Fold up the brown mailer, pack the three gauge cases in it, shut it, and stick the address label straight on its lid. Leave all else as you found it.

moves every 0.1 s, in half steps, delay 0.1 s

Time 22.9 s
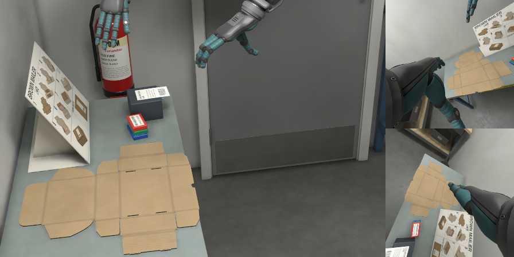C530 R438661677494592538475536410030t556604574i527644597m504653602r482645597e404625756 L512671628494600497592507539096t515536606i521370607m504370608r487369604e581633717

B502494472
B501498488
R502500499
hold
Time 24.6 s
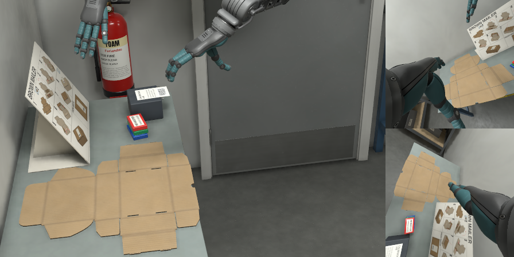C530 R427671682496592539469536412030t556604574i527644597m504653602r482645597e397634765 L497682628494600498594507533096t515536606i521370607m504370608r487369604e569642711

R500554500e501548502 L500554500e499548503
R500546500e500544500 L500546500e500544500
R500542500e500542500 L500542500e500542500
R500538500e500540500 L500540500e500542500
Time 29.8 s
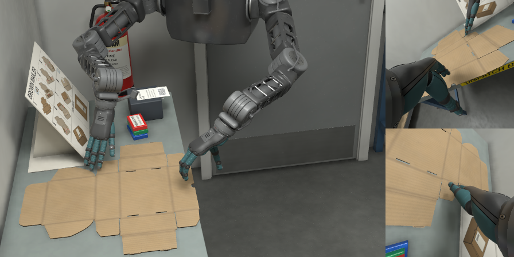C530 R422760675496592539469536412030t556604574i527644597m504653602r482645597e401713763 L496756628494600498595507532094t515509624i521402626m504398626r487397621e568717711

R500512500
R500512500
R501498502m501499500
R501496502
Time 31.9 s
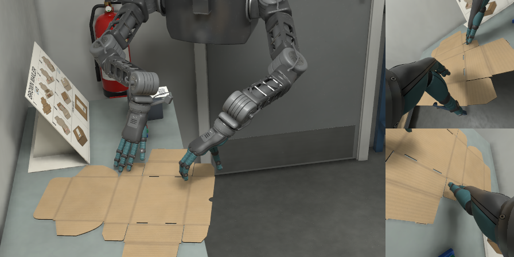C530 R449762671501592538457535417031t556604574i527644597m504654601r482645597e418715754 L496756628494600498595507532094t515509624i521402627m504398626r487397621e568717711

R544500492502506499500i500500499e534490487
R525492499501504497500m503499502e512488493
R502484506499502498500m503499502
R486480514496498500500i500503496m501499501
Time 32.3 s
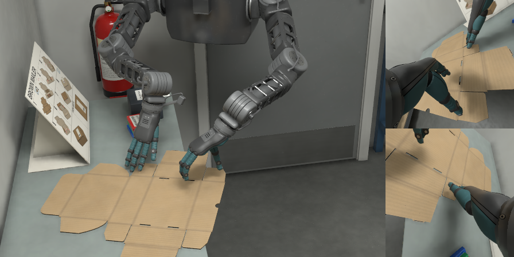C530 R458761669504592539453536419029t556604574i526642599m506653602r482645597e424713751 L496756628494600498595507532094t515509624i521402627m504398626r487397621e568717711

R474482521492496501500m498500499
R466494534482490503500
R461508549469484503500
R457518561461478504500
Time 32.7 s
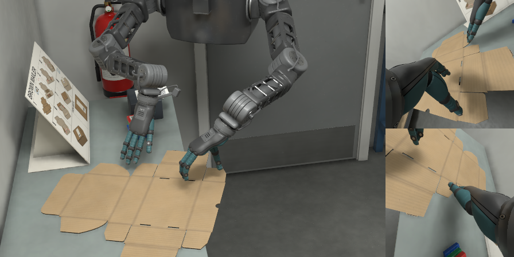C530 R454758673502594534454531417029t556604574i526642599m506652603r482645597e413715756 L496756628494600498595507532094t515509624i521402627m504398626r487397621e568717711

R454520566456476504500
R453520569456476502500
R451520570456476502500
R467516553467482502500
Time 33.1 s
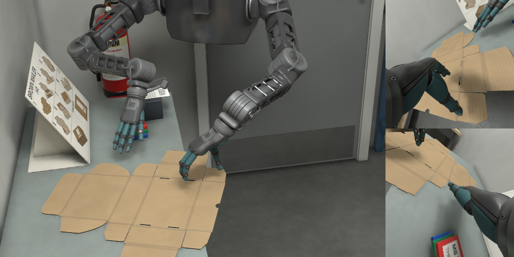C530 R444761684496600503469502405029t556604574i526642599m505653602r482645597e390723778 L496756628493600498595507532094t515509624i521402627m504398626r487397622e568717711

R488508524485492501500
R500500500
hold
hold
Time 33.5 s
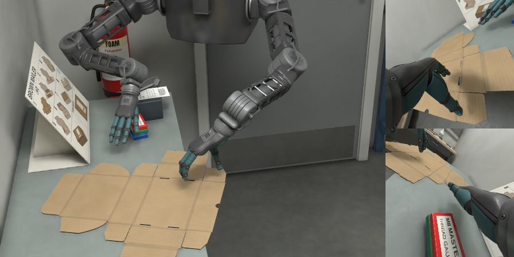C530 R438764693496598483479482404029t556604574i526642599m505653602r482645597e382725791 L496756628494600498595507532094t515509624i521402627m504398626r487397622e568717711

L501506508502508495500
L508514514503522486500
L510518515502528482500
R500500500 L508520514503526484500
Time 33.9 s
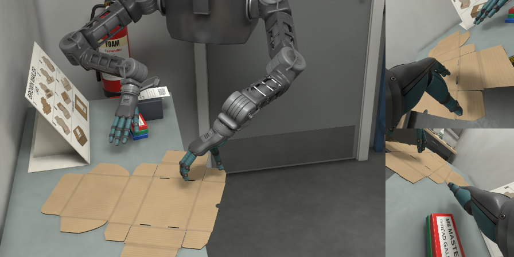C530 R438764693496599483478483404029t556604574i526642599m505653602r482645597e382725791 L497757630498600499597502524094t515509624i521402627m504398626r487397622e565715710

L507524512504518488500
L503524507
L501518504
L499512509
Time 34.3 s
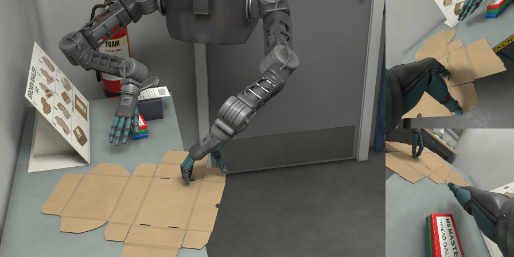C530 R438764693496599483478483404029t556604574i526642599m505653602r482645597e382725791 L498762632507600501599493511094t515509624i521402627m504398626r487397622e561714710

L499512515
L499512520m501499500
L498514524
L501516525i500495499
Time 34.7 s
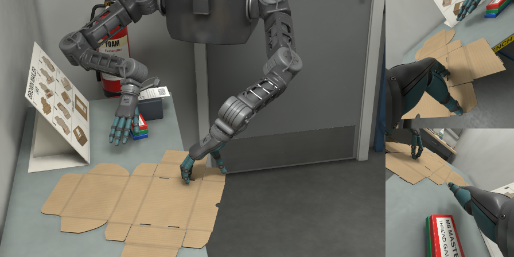C530 R438764692496599483478483404029t556604574i526642599m505653602r482645597e382725791 L498763634506600500599494512094t515509624i521402627m503398625r487397622e564716710

L501518530i500494498m502500501
L498516539m503500501
L498516546
L498516546i500501500m503501501
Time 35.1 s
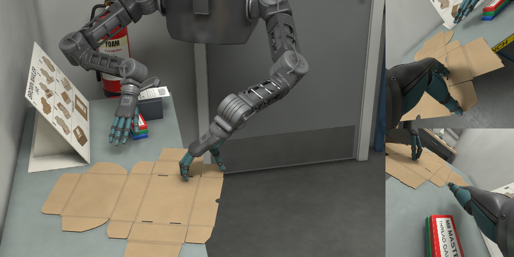C530 R438763692496599483478483404029t556604574i526642599m505653602r482645597e382725791 L497763639505600500599495512096t515509624i521397625m503396624r487397622e570720712

L499510537m503502502
L501502525m503503502
L501490515
L500478506m502504501
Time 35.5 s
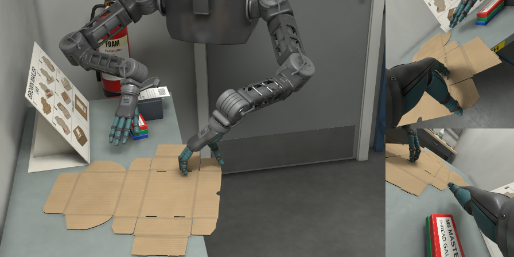C530 R438764692496599483478483404029t556604574i526642599m505653602r482645597e382725791 L496763645505600500599495512096t515509624i521398625m505396625r487397622e575723713

L500476500m500501500
L499486498m498499499
hold
hold
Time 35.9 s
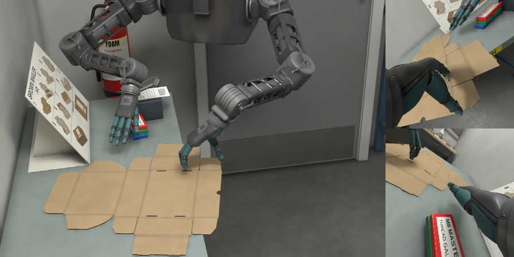C530 R438764692496599483478483404029t556604574i526642599m505653602r482645597e382725791 L497759646507600501599493511096t515509624i521398625m505399626r487397622e574721713

R498502501 L499502496
R491502505e492492507 L493502481498494507500
R485504510500498500500 L487504464497486514500
R482506513 L482506458496484518500
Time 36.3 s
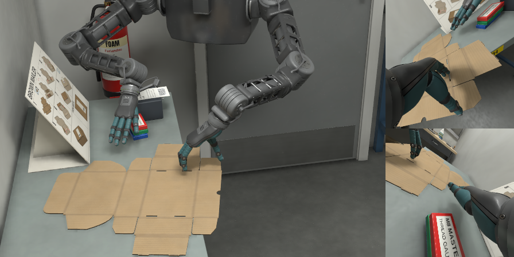C530 R437764693496599483478483404029t556604574i526642599m505653602r482645597e381724792 L496759644505600501599495513096t515509624i521398625m504398625r487397622e573721713

R482506515500498500500 L482506458496484518500
R484506515500498500500 L489508466495486521500
R483506513 L495512474494490524500e509516507
R482506513500498500500 L501518487493496526500
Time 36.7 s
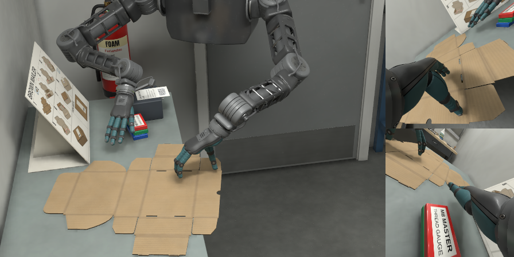C530 R434765696496598483480483404029t556604574i526642599m505653602r482645597e378723796 L492760636493600498597508523096t515509624i521398625m504398625r487397622e570723713

R482506513 L505518496492498529500
R482506513 L508520503493500528500
R485506510500498500500 L508518503493500528500t499499500
R487504499500496500500 L506516504493500526500t499499500
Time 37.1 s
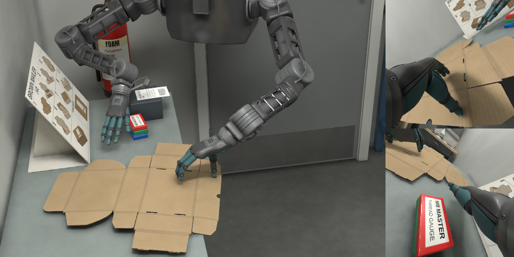C530 R429766699496598483481483403029t556604574i526642599m505653602r482645597e376722801 L492763634471595492592530525096t516510624i521398625m504398625r487397622e575730717

R487504482500496500500 L506512504492500524500
R481506456496492500500 L503508501496500517500
R478510436494488500500 L500504500
R475510422494486500500e513500465 L498500501499500503500
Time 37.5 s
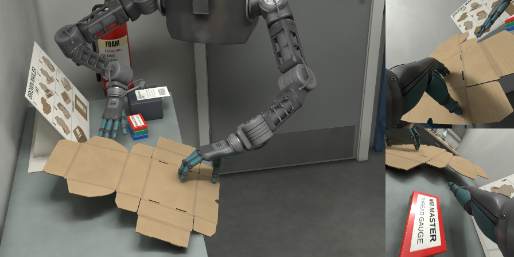C530 R426768694497598482485481403029t556604574i526642599m505653602r482645597e376722801 L493766634456589488586546524096t515508624i521398625m504398625r487397622e577736721

R473508416492486501500e515496460
R473510416492486501500 Lt500499500
R476510424492488501500
R484506453494492500500 L500502500
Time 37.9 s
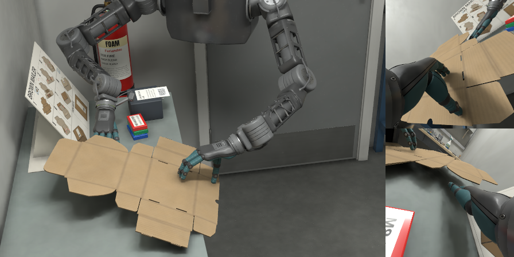C530 R421770677499597477496477403029t556604574i526642599m505653602r482645597e380721792 L492765634455588487585547524096t515509624i521398625m504398625r487397622e577737721

hold
R498500501 Lt500498500
hold
Lt500497500
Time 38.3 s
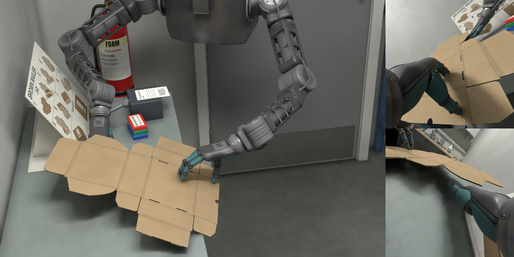C530 R419770670500597474499474403029t556604574i526642599m505653602r482645597e381722789 L493766634455588487585547524096t515509624i521398625m504398625r487397622e577737721

L497500499501500497500t500494502i500501500m500502500r500502500
L493496498506502483500
L490492497509502467500
L489488493510500458500
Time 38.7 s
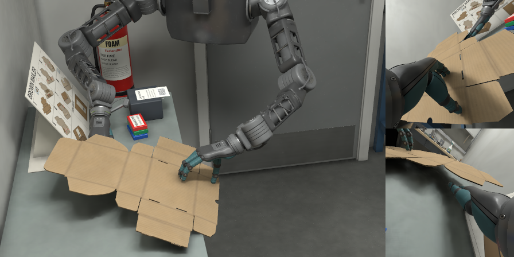C530 R419771671500597474499474403029t556604574i526642599m505653602r482645597e381722789 L492766634460591489588541524091t514505624i521399625m504399625r488398621e576734720

Rm499500501 L489492493510500458500t501498500
R502496499i500501499m499500500 L492496497510500460500t501501500
R503488497496496500500i501502497 L493500498510500460500t500504499
R503470492489486500500 L493506498510500460500
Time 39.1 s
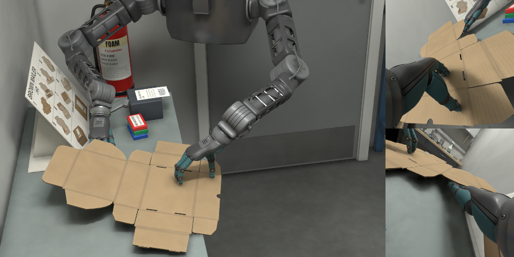C530 R419770670500597474499474403029t556604574i526642599m504653602r482645597e382722789 L491764633489599497596511526089t515503625i521399625m505399625r488399621e568723713

R502454489485476499500i501502496 L496514500510500464500
R506444483484466497500t500501499i500500499 L499520503505498474500m498500502
R515442477483460496500i500502498 L504522505503498486500
R530448472486462492500t501501498i500503496 Lm497498502
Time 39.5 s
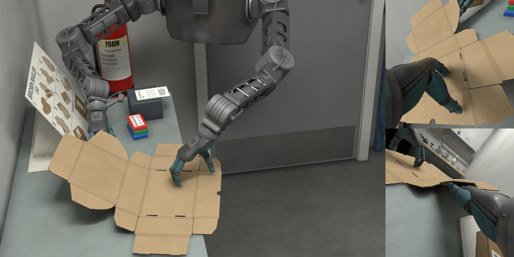C530 R420762667505594466515465407029t556603576i527640601m504653602r482645597e379718790 L490762632510599502596489526092t515507624i521399625m506401624r488399621e557714710

R544460470490468491500e508466465 L510522503503500492500m497498502
R558474472493476488500i501503495
R565488475498484484500t498501499
R571504480502490482500t498501499i502504494 Lm497497502
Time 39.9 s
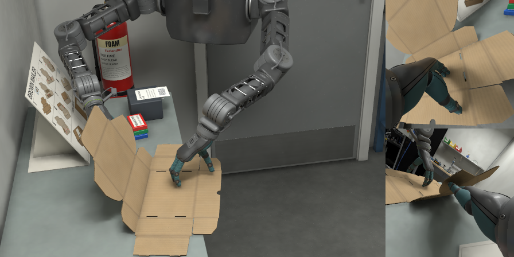C530 R429753661520590461534456417028t557604574i525640601m504653602r482645597e381711784 L490762632512599502596488526092t515507624i521399625m505401624r488399621e556713710

R575512483502494482500i502504494 Lm496496502
R573518485504498482500i502504493
R571524490508502482500t500500501i502504493e529514470 Lm496496502
R571528495511504485500t499500501i503504493e525502471
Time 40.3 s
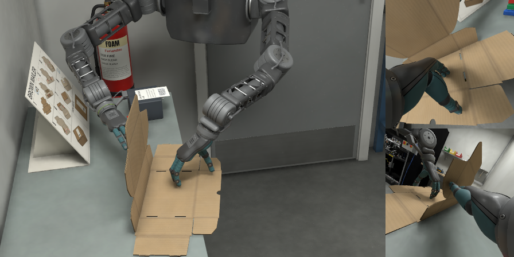C530 R443753657533587463532453418028t555605573i526642598m504653602r482645597e387716777 L490762632512599502596488526092t515507624i521399625m505401625r488399621e556713710

R566528499515506488500t500499501i502504492 Lm496495502
R559528503517508489500t501499501i502503493
R553526504516506492500i502503494 Lm495495502
R542524503515506494500t500500501i501502494 Lm495494501
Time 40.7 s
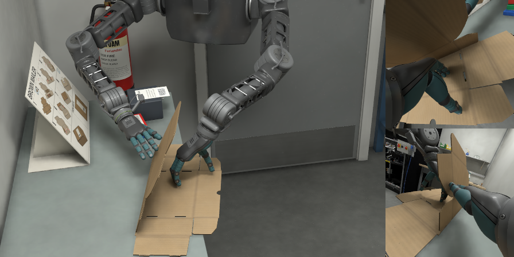C530 R458759656542586470524457413031t554604574i527647593m504653602r482645597e393717772 L490762632511599502596488525092t515507624i521399625m505401626r488399621e556713710

R534520504513506495500t501500501i500499499
R527516505511504496500i499496507m501499501
R522514502509502496500i498493511m501499502
R518512502506502498500i498495509
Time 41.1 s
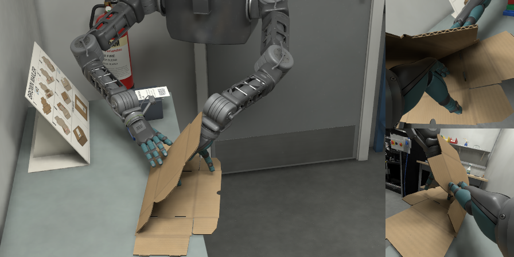C530 R467763657546586477517466408033t555604574i528648588m504654600r482645597e397719769 L490762632511599502596489525092t515507624i521399625m505400626r488399621e556714710

R511510502i499495508 Lm495493500
R508510503i499495507
R506510504505498502500t500501500i500495506
Ri500495506 L506524504
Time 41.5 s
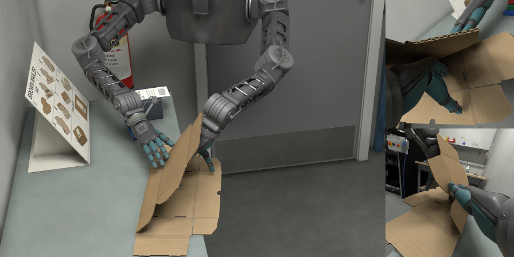C530 R468764657547585476515466407032t555604574i527648592m504654601r482645597e398720769 L490762632511599502596489526092t515507624i521399625m504400625r488399621e557714710

Ri500494507
Rt502499500i500493508
Ri500493509
Rt501499500i500493509
Ri500492510 Lm495493500
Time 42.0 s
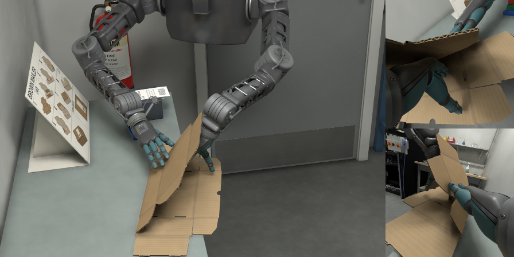C530 R468764657547585476514466407032t556604574i527647592m504654602r482645597e398721769 L490762632511599502596488526092t515507624i521399625m504400625r488399621e556714710

Ri500490511
Ri500489512
Rt499501500i500489512 Lm495493501
hold
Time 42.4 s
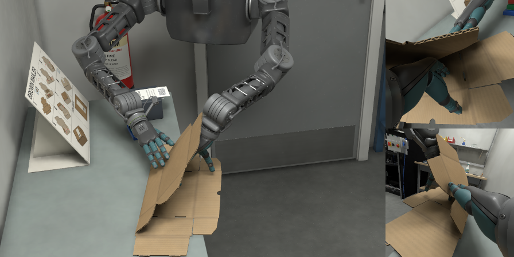C530 R468764656547585476514466407032t556603574i527646594m504653602r482645597e398721769 L490762632512599502596488526092t515507624i521399625m504400625r488399621e556714710

Ri500489512
Ri500488512 Lm495492501
Rt501500500
Ri500488512
Ri500488512
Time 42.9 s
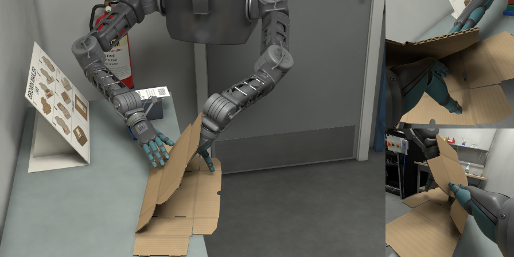C530 R468763656547585476514466407030t556604574i526645595m505653602r482645597e398720769 L490762632512599502596488525092t515507624i521399625m504400625r488399621e556714710

Rt501500500 Lm495491500
R501510508504496505500t499500500i501487513
R474496505495492510500t500500501
R444482504487488516500 Lm495491500
R425472505481486518500i501491508
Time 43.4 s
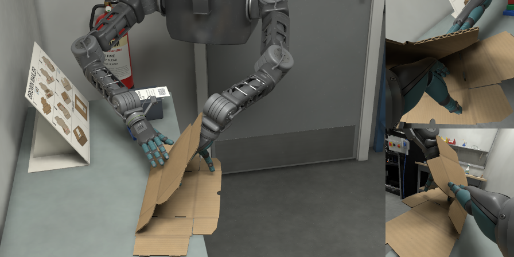C530 R467763656546585475515465408030t557603574i526642598m505653602r482645597e396720769 L490762632512599502596488525092t515507624i521399625m504400625r488399621e556714710

R418468503481488518500t499500500i500494505
R417472506485492516500i500497502
R420480509489494517500i500501499e471488530
R426488513493496515500i500507494e472486528
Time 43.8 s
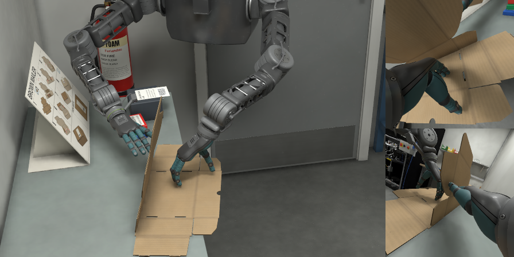C530 R449756656537586466529454416023t555604575i527630609m505653602r482645597e389717775 L490762633512599502596488525093t515507624i521399625m504399625r488399621e557714710

R431490515495500515500i500510492
R446494527501504515500i500509492
R464490539505508513500i500506493
R486484559512512510500
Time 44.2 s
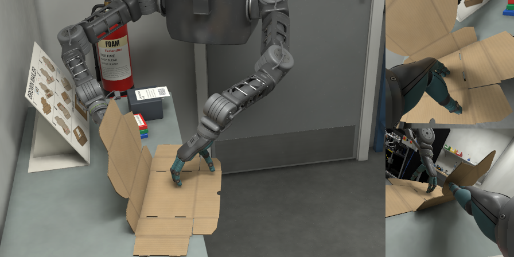C530 R434754660527589463534455418028t555604575i527640601m505653602r482645597e382713782 L490762633512599502596488525093t515507624i521399625m504399625r488399621e557714710

R506478577520516507500
R519470591524522506500t501500500
R527466601525524503500 Lm496492500
R531466606525524503500
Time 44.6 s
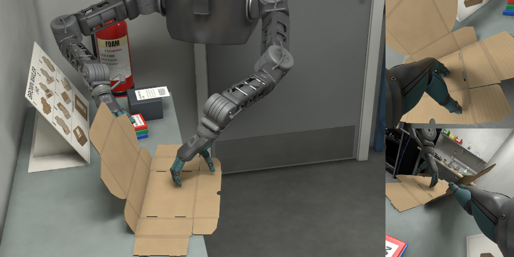C530 R433750676517594471526468409030t556604575i527643597m505653602r482645597e375706791 L490762633512599502596488525093t515507624i521399625m504399625r488399621e556714710

R531466604526524505500
R522476571518516504500t499500500
R509490529509506501500
hold
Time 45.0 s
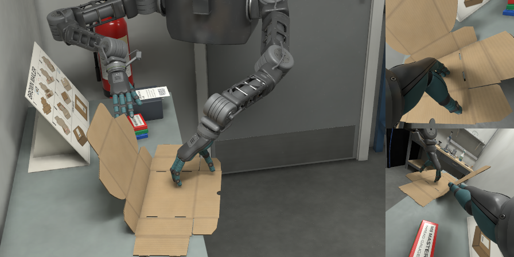C530 R438743695510598483512482402030t556604575i527643597m505653602r482645597e372703798 L490762633512599502596488526093t515507624i521399625m504399625r488399621e556714710

hold
Lm497492501
R501502502
hold
R501504504
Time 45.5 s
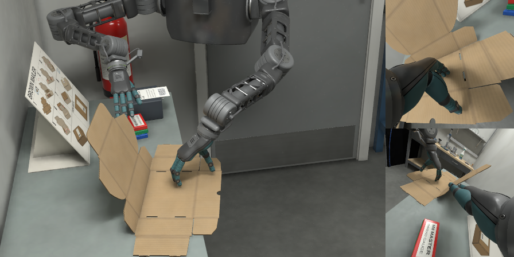C530 R439743697510598485511484402030t555604575i527643597m505653602r482645597e372703798 L490762632512599502596488526093t515507624i521399625m504399625r488399621e556714710

hold
Lm496492500
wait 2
Rt502500500i500500501
Rt521484506i499497503m499498501
Rt530454522i497492507m499492504r501497503
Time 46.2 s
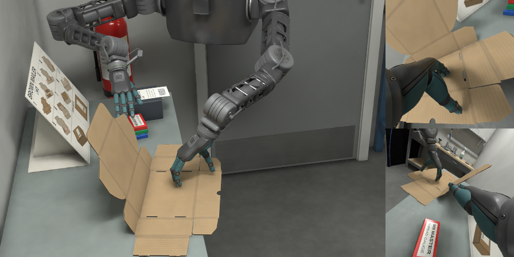C530 R439743697510598485511484402030t556603575i527644597m505653602r482645597e372703798 L490762632512599502596488526093t515507624i521399625m504399625r488399621e556714710

Rt514421536i495489508m499488505r503493504
Rt473402534i496491506m500483503r504488506
Rt433407510m500489500r504493503 Lm496493500
Rt444441495m500494499r502496501
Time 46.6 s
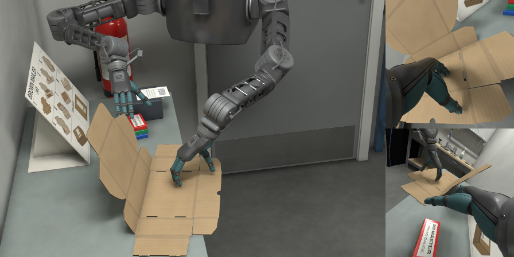C530 R439743697510598485511484402096t574524613i522632606m504638609r485636603e372703798 L490762632512599502596488526093t515507624i521399625m504399625r488399621e556714710

Rt467472488m500497500r501497501
hold
Rt496497496r500499500
Rt498499498
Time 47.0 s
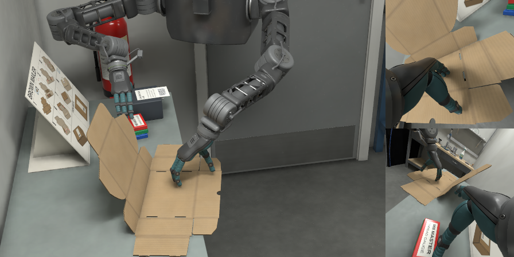C530 R439743697510598485511484402096t517464608i521630607m504631608r488631605e372703798 L490762632512599502596488526093t515507624i521399625m504399625r488399621e556714710

R502502493502506499500t499506505i500489508m500490508r500490508
R508510471506520493500t500512509i500487510m500488510r500488510
R514516452508532488500t500511509i500488510m500488510r500488509e528510443
R516516445508536488500t500508506i500489508m500487508r500488508e531506439
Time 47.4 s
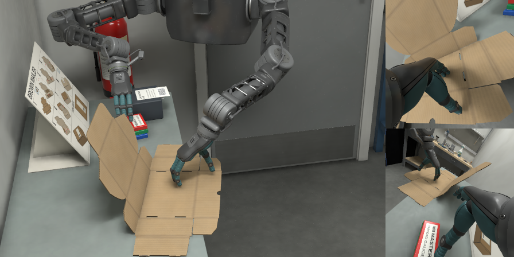C530 R439744696511598486507486401096t515467610i521624612m504625613r488625609e373704794 L490762633512599502596488526092t515507624i521399625m504399625r488399621e557714710

R514516448509536490500t500505503i500487508m500487507r500488507
R513518450509534490500t500504502i500486507m500487505r500489505
R513520455507532489500t500504502i500486504m500488502r500489503
R510524469504526488500t500506504i500489502m500489501r500490501
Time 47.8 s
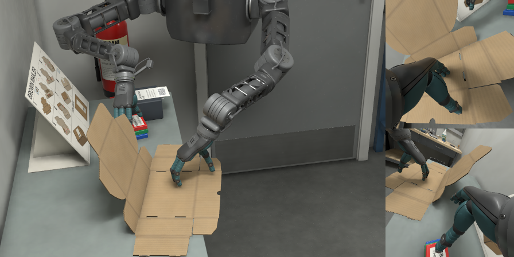C530 R443748683517598491477495403096t515479618i521606624m504606625r488608621e381706781 L490762632512599502596488526093t515507624i521399625m504399625r488399621e556713710

R507530480503518486500t500508504i500488500m500488500r500487500 Lm496493501
R507534485503514484500t500513504i500490499m500488500r500488500
R510534486501512485500t500513503i500492500m500495500r500489500
R513532484501510487500t500512501i500496500m500495500r500495500
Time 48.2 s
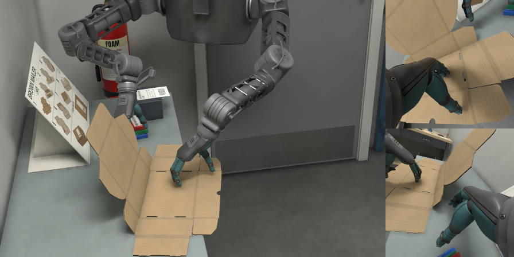C530 R446754677526596491462502408086t515489623i521589626m504591625r488592621e386710776 L490762632512599502596488526092t515507624i521399625m504399625r488399621e556713710

R524528485501502491500t500513500r500497500
R540520483500490496500t500511500r500499500
R551514483501480502500t500502500i500497500m500497500
R558506483500472506500t500501500i499500500m500499500e528492468
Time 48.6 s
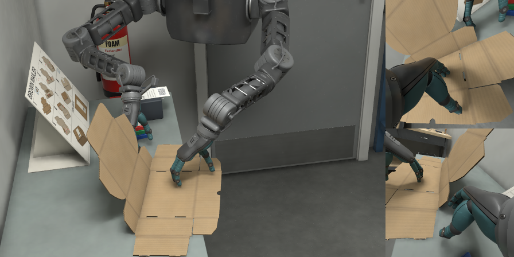C530 R452760673533594492461505408065t515506624i521585626m504586625r488586622e390714773 L490762632512599502596488526092t515507624i521399625m504399625r488399621e556713710

R559502480496466512500t500504500i500498500m500499500 Lm497492501
R556500473490466523500t500510500i500496500m500498500
R551496466482472532500t500501500i501501500m500501500
R543490456477484536500i501503500
